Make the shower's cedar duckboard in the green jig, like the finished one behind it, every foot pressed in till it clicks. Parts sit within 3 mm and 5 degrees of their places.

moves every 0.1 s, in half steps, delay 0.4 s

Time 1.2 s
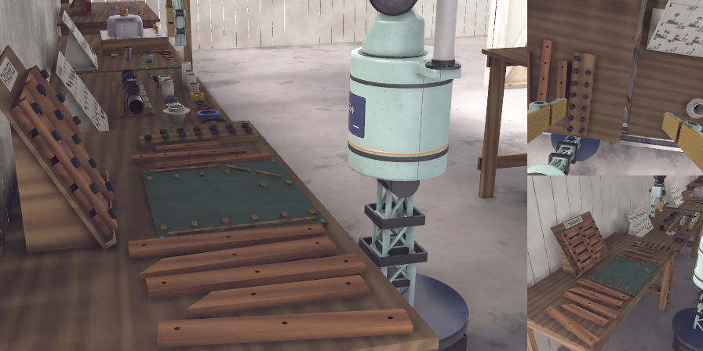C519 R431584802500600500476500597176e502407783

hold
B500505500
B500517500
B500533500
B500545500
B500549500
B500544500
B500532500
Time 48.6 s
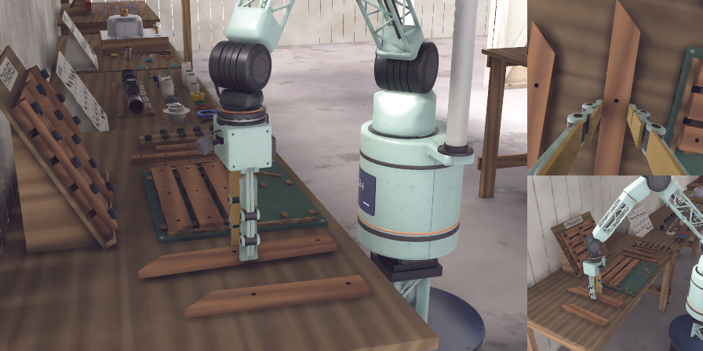C519 R488641565500600499471500596051e534475639

R503492566502536500500
R502500570502540500500
R504498572502540500500
R502498572502538500500
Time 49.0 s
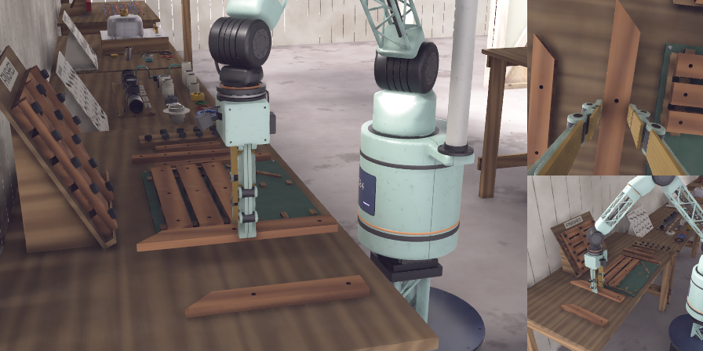C519 R488632571500600499483501599051e536468647

R502500572504538497500
R504500572504538497500
R502500572504540499500
R504498572502540500500
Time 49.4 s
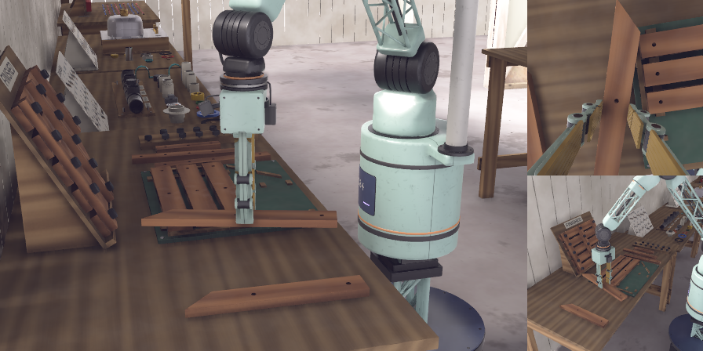C519 R489632586499600498512502599051e537462656

R502500572502538500500
R502498572502538500500
R504498572504540499500
R504500574504540499500
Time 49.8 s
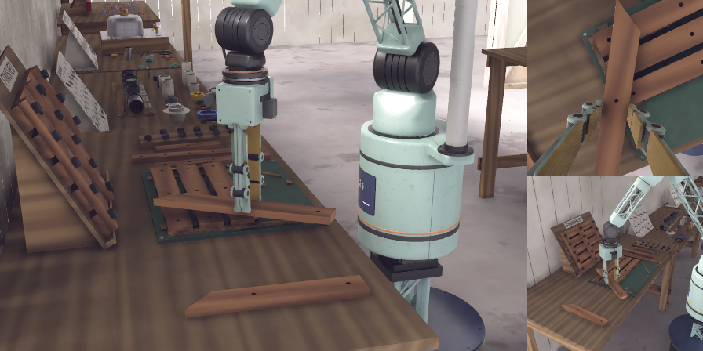C519 R490632601500600499539501592051e537458664

R504500572504538499500
R502500572502538500500
R502498572502540500500
R502498572502540502500
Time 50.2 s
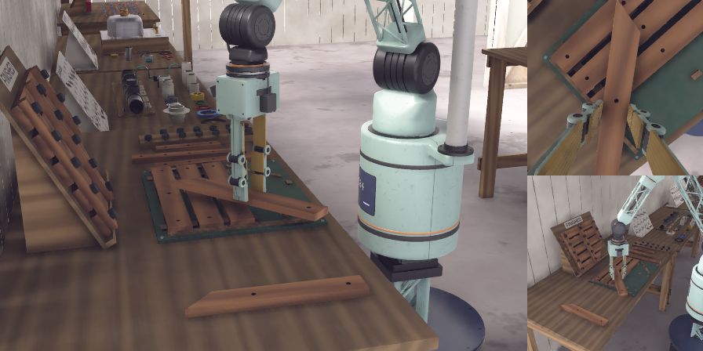C519 R490632616500600499564501577051e538453672

R504500570503538504500
R503498568503536508500
R502500562501534508500
R503506550501528508500
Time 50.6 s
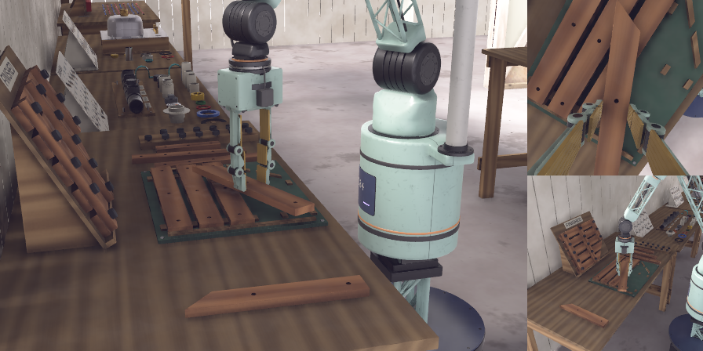C519 R491632631499600498583501556051e538450680

R501512538503520506500
R502520526503514506500
R500526516503508504500
R501524508
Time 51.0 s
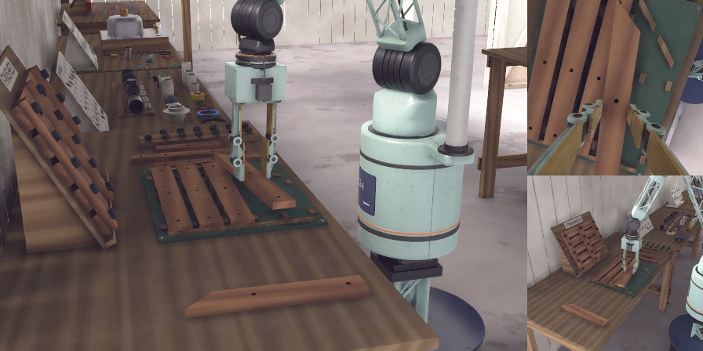C519 R491632644494600498594506533051e541446687

R500518502
R500508500
hold
hold
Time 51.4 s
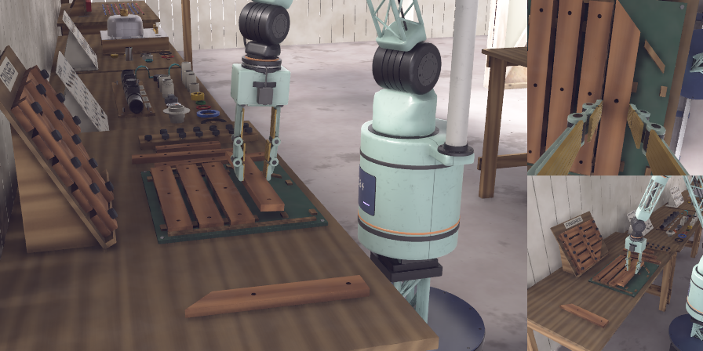C519 R492637649491600500597509524051e539448685

R500506500
R500514500
R500514500
R500508498
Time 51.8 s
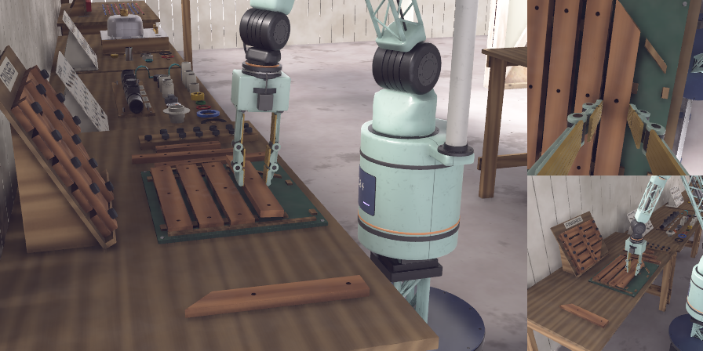C519 R491638649491600500597509524051e538448684

R501502496
R501502496
R502504498498500500500
R500506500496500501500
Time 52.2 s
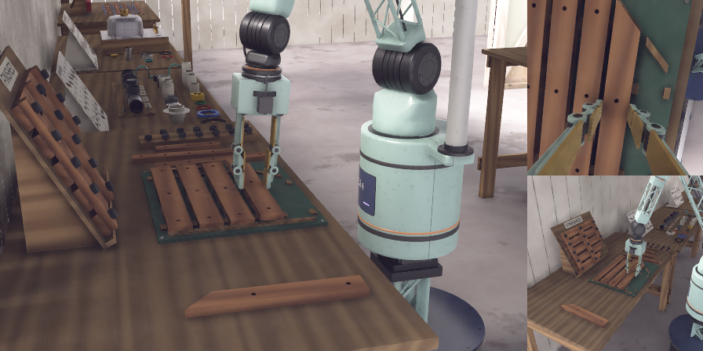C519 R491641649491600500597508524051e536450683

R502504502
R504502501
R505504503501500494500
R500504502503500490500
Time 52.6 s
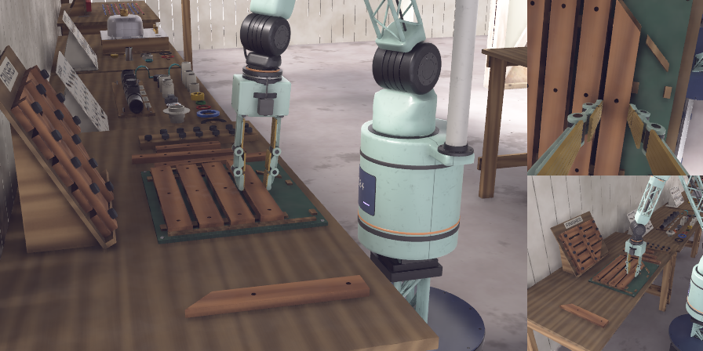C519 R492642649491600498597509524051e536450683

R498506500504500487500
R498508500503500492500
R500506502499500496500
R500504502
